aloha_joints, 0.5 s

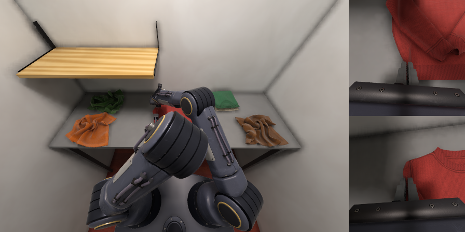R joints -34 69 -9 64 -36 28 53, 656 122 841, 54 17 -82, 10 -99 -14, 4. L joints -75 59 -61 134 -50 -15 76, 415 106 832, 54 5 -84, -10 -99 -13, 2. Torso joints 462. Base. Head 0 52. Camera 48 0 1468, 61 0 -79, 0 -100 0
[-1.305, 1.030, -1.063, 2.335, -0.877, -0.255, 1.329, 0.02, -0.600, 1.202, -0.149, 1.111, -0.622, 0.480, 0.921, 0.04, 0.462, 0.000, 0.000, 0.000, 0.000, 0.908]

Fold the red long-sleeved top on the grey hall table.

[-1.355, 0.979, -0.926, 2.251, -0.904, 0.087, 1.358, 0.00, -0.474, 1.080, -0.060, 1.258, -0.586, 0.326, 0.861, 0.05, 0.462, 0.000, 0.000, 0.000, 0.002, 0.906]
